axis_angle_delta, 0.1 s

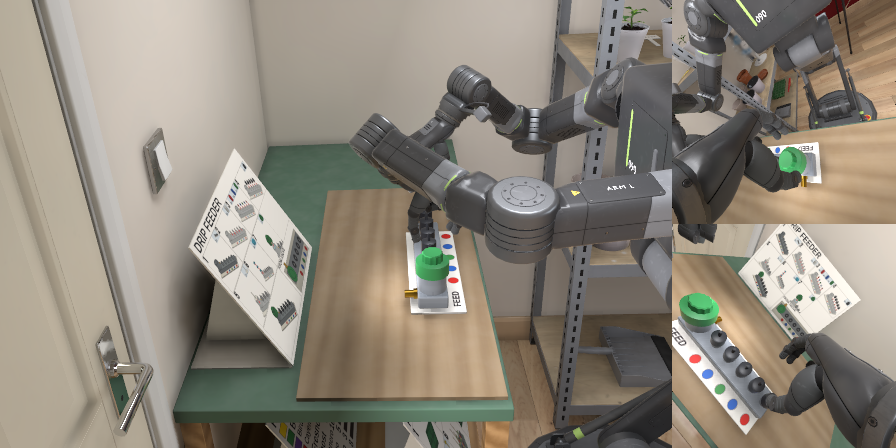R 428 -261 182, 0 0 -100, 95 30 0, 60, tips 15 9 124, 24 84 126, 7 84 125, -10 40 66, -22 40 59. L 437 -7 205, 0 0 -100, 92 39 0, 60, tips 15 -9 124, 24 -85 125, 6 -85 125, -10 -40 66, -21 -40 59. Base. Camera 565 1095 843, 4 -87 -49, -100 -1 -7

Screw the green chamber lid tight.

done
